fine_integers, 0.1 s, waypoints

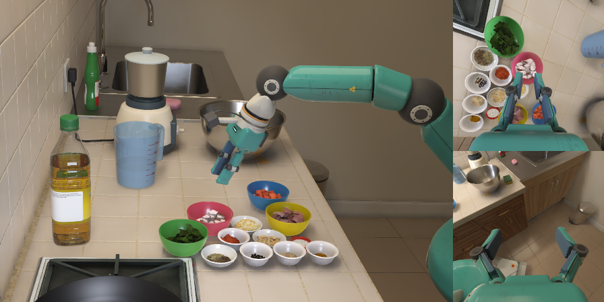R 317 -331 308, 83 19 -52, 21 -98 -3, 96. L 551 558 153, 35 18 -92, 85 -47 23, 22. Camera -176 1521 696, 55 -74 -38, -78 -62 8
31724,-33058,30809,-26233,-2591,-14606,9599,55102,55784,15278,25997,15955,6193,2214

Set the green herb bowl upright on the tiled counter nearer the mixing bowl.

31702,-33061,30816,-26241,-2586,-14611,9600,52618,62601,11944,25958,15898,6250,2214
